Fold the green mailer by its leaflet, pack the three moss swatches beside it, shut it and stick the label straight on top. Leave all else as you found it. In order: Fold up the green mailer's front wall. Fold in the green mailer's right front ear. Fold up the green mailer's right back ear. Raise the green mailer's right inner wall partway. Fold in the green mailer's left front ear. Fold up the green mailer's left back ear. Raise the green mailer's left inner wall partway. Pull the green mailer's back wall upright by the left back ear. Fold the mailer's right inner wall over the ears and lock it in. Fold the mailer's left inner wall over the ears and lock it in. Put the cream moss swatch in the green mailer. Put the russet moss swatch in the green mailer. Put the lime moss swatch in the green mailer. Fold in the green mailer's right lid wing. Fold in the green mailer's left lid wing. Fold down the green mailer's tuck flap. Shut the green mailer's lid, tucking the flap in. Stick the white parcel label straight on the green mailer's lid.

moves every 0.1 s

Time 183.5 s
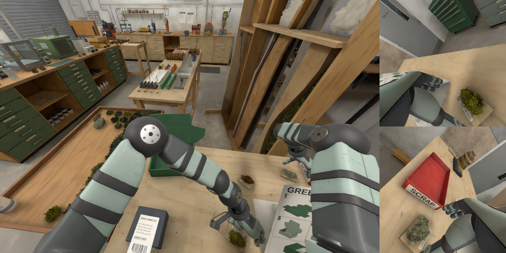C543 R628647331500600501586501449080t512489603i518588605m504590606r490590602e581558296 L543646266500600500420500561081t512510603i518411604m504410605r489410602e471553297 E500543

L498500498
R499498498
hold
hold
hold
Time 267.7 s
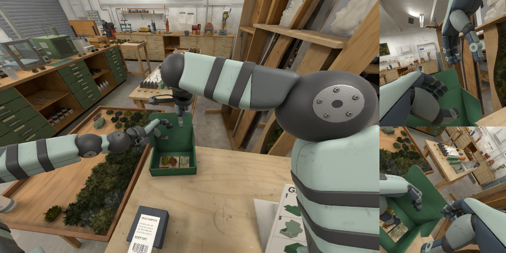C543 R487581348501599487495513599065t513501605i517578606m503579605r490579602e538525284 L475595346572567517489535407036t513485604i518436606m503436605r490436602e383555272 E500543

R506492537498501500500 L491447519492498498500
R504495526499500500500 L492446519492497499500
R502497510 L492447519492497499500e512478500
L492453517493497499500
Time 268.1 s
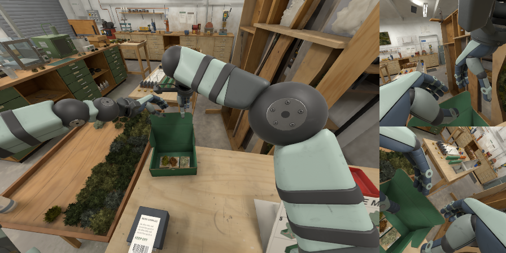C543 R488579357501599486495514599065t513501605i517578606m503579605r490579602e531529285 L471574354573567512494524403036t513485604i518437606m503436605r490436602e388544269 E500543

L490462516493498498500
L487481517494498498500
L482501519495497498500
L478519519495496499500
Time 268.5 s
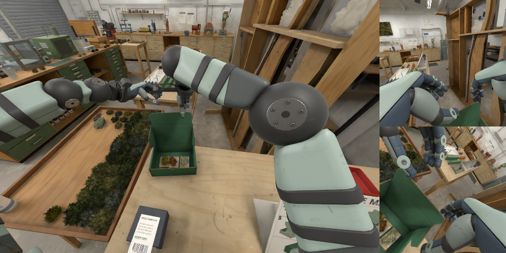C543 R487579357501599486495514599065t513501605i517578606m503579605r490579602e530529286 L464568362574566509498515401036t513485604i518437606m503436605r490436602e390541271 E500543

L476529518496496499500
L480533515496496499500
L486533512496496499500
L497532509497497499500
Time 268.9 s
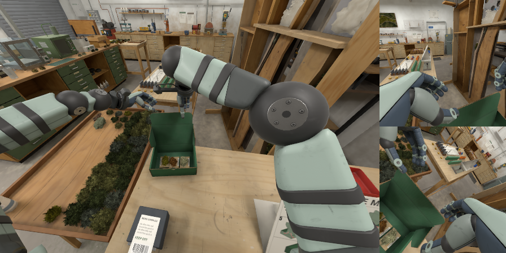C543 R488579357501599486495514599065t513501605i517578606m503579605r490579602e531529285 L457582369575566509504509400036t513485604i518437606m503436605r490436602e390546274 E500543

L507532505
L516532502
R502500499 L521531500
L517521499
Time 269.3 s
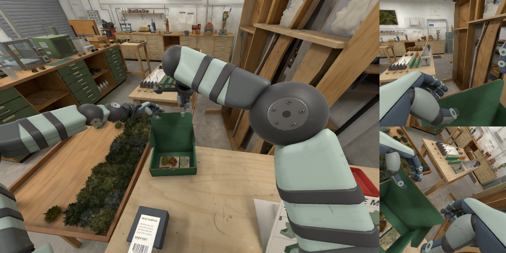C543 R488579357501599486496514599065t513501605i517578606m503579605r490579602e531529285 L463595370575566508504508400036t513485604i518437606m503436605r490436602e392551279 E500543

L508508498
hold
hold
L501499498
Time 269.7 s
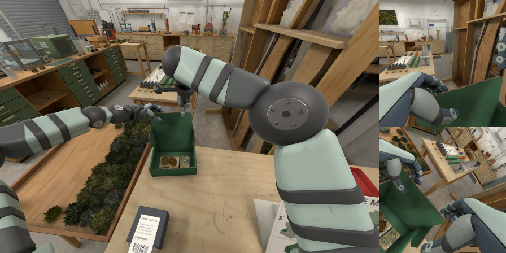C543 R488579357501599486495514599065t513501605i517578606m503579605r490579602e530529286 L464596370575565509504508400036t513485604i518437606m503436605r490436602e392552280 E500543

hold
hold
R502501498 L503499498
hold
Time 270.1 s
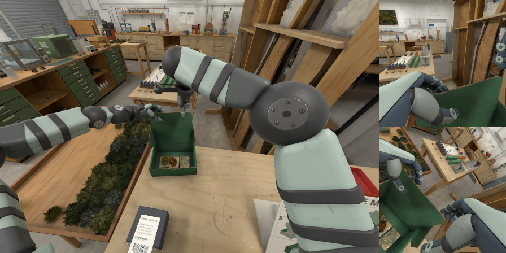C543 R488579357501599486495514599065t513501605i517578606m503579605r490579602e531529285 L464596369575565509504508400036t513485604i518437606m503436605r490436602e392552280 E500543

hold
R502499498
hold
Lt500497500i500504500m500503500r500503500
Lt500495500i500507500m500505500r500505500
L501499498i500507500m500505500r500505500
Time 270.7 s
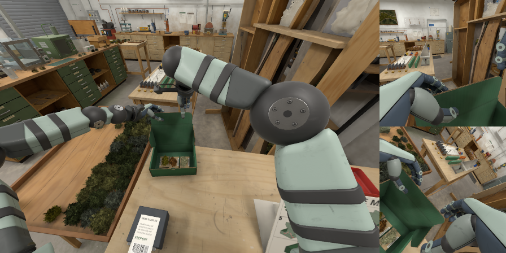C543 R488579357501599486495514599065t513501605i517578606m503579605r490579602e531529285 L464596370575565509504508400031t513482604i518440606m503439605r490439602e392552280 E500543

Lt500496500i500507500m500505500r500505500
Lt500496500i500507500m500505500r500505500
Lt500496500i500507499m500505500r500505500
Lt500496500i500507499m500505500r500505500
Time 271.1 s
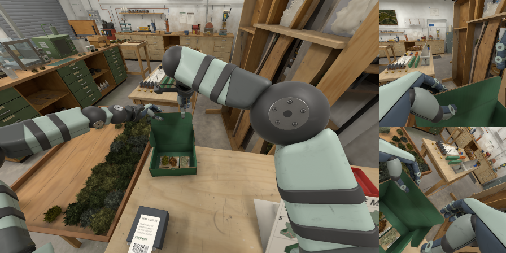C543 R488579357501599486496514599065t513501605i517578606m503579605r490579602e531529285 L464596369575565509504508400018t513478604i518449606m503445605r490445602e392552280 E500543

Lt500496500i500506500m500505500r500505500
Lt500496500i500505500m500505500r500505500
Lt500495500i500505500m500505500r500505500
Lt500495500i500504500m500506500r500505500
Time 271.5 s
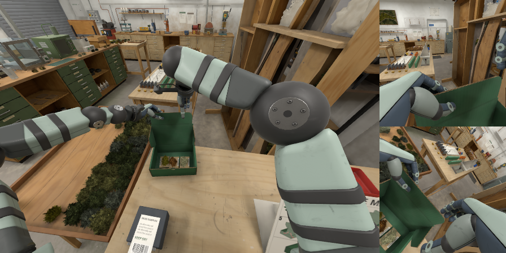C543 R488579357501599486496514599065t513501605i517578606m503579605r490579602e531529285 L464596369575565509504508400007t513473605i518455606m503451606r490451602e392551280 E500543

Lt500495500i500503500m500506500r500505500
Lt500495500m500505500r500505500
Lt500494498i500505498m500501499r500507500
Lt501487495i499510496m500502498r500506500
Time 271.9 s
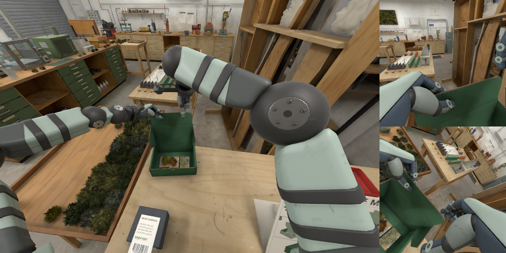C543 R488579357501599486495514599065t513501605i517578606m503579605r490579602e531529286 L464596369575565509504508400000t513470605i518457606m503457606r489458602e392552280 E500543

Lt502480491i498514494m500504497
L501499497504500500500r501504498
L501500493511500501500t502480491i497514493m501504498r501505497
L501500490517500501500t501479491
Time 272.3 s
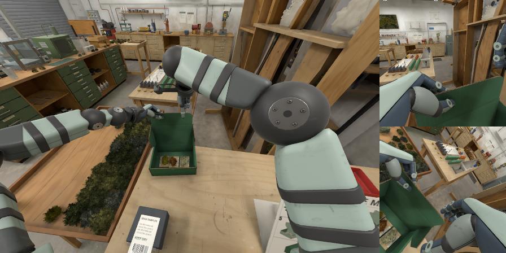C543 R488579357501599486495514599065t513501605i517578606m503579605r490579602e531529285 L464596368575565513504515401000t514469604i521459605m503459604r489460602e390553279 E500543

L501500488520500501500m500502499r501503499
L502502487521500501500r501503499
L502504485522500502500
L503506484523500502500t500481492i498517493e489527496
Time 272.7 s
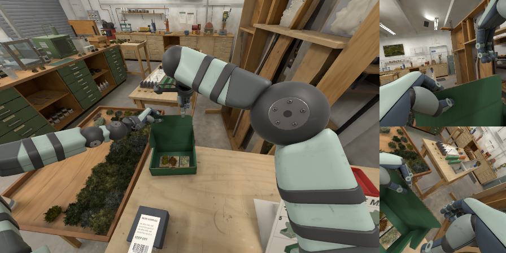C543 R488579357501599486495514599065t513501605i517578606m503579605r490579602e531529286 L464596365574559532504544410000t514467604i518456606m503458604r490462602e385559276 E500543

L503508483524500502500
L502511484524500502500
L502514487524500502500i500516493
L502517489523500502500
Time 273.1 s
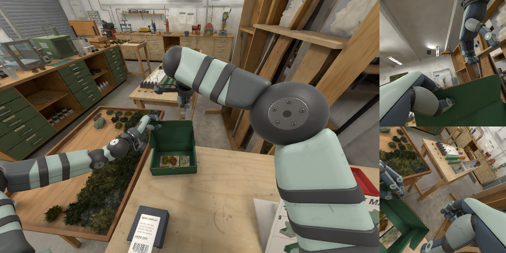C543 R488579357501599486496514599065t513501605i517578606m503579605r490579602e531530287 L465598359574545550503572431000t515467604i516456606m503459604r490462602e382571276 E500543

L501518491523500502500
L501522491525500502500t498483492i501517492m501503498
L501527492529500502500t498484493i501519492m501504498
L501531493530500503500e524553518
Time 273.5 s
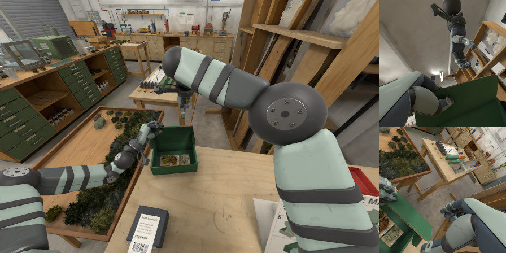C543 R488579357501599486495514599065t513501605i517578606m503579605r490579602e530530287 L464603356573524564502593463000t515465603i516455606m504456604r489459603e387584283 E500543

L501531496528500503500t497485493m500506497r501507497e523557509
L501526498522500502500e521549504
L501516498t499481492i499514494m500505498r503510495e513527502
Lt501480492i500511495r504512494e506511501
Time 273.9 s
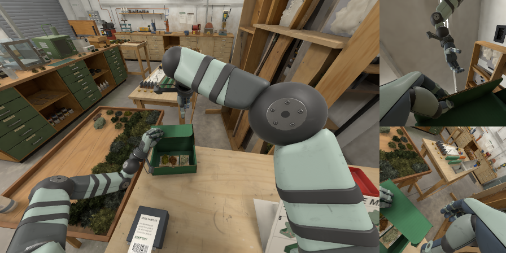C543 R488579357501599486495514599065t513501605i517578606m503579605r490579602e530530286 L464610355572504570501600494000t512470604i517460605m503457604r488455605e395601285 E500543

L502505499499501500500
hold
hold
hold
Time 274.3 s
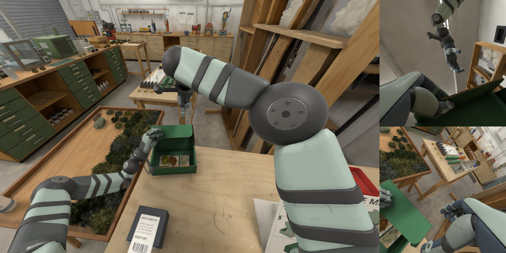C543 R488579357501599486496514599065t513501605i517578606m503579605r490579602e530530286 L464610355572503570501600495000t511470605i515461604m503457604r489456604e395601285 E500543

R497515505t500498500i500501500m500501500r500501500
R494529511500499500500i500502500m500502500r500502500
R492536515
R492535515t500498500i500502500m500502500r500502500
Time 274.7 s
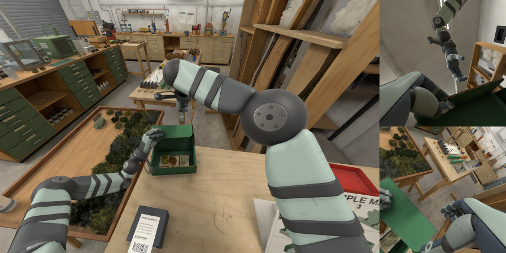C543 R485589361501599486495514599068t512499605i517580606m503580605r490581602e528535290 L464610355572503570501600495000t511470605i515461604m503457604r489456604e395602285 E500543

R493533513 Lt502478491i502509496m500503498
R494530510500499500500t500500499i500499500m500498500r500499500
R495524505t501500500i501500500m500499500r500497500
R496521501502500500500t500505501i500497501m500498500r500495500
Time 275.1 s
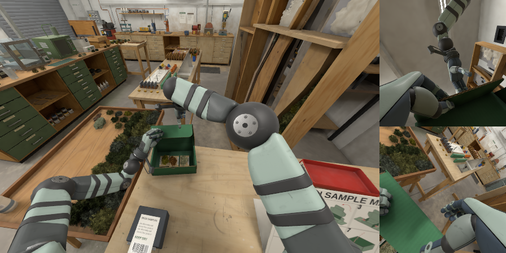C543 R482601365501599486494515599069t513498605i518580606m503580605r490580602e525543294 L464610355572503570501600495000t511470605i515461604m503457604r489456604e395601285 E500543

R497517498t500501500i500498500m500498500r500499500
R498515497502500500500t500503500i500497500m500495500r500497500 Lt501483494i501507497m501503499r502509496
R498514496502500500500t500501499m500495500r500496500 Lt500494499i500502500m500501500r501503499
R498513496502500501500t500502500i500498500m500496500 Lt500501500i499500500m500499500r500499500
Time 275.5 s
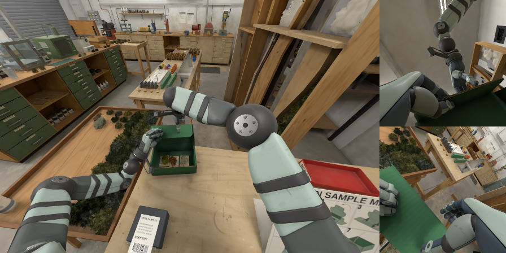C543 R481608365501599489494511599062t513501605i518577606m503576605r490576602e526544295 L464610355572503570501600494000t511470605i516459605m503456605r489454605e395601285 E500543

R500507497t500503500i500497500 Li500501500
R501502498501500500500t500504500r500499500 Lt500501500i500501500m500500499
Ri500497500m500499500 Lt500501500i500501500m500500499r500501499
Ri500500499m500498500 L502502497t500501500i499500500m500499500r501500499
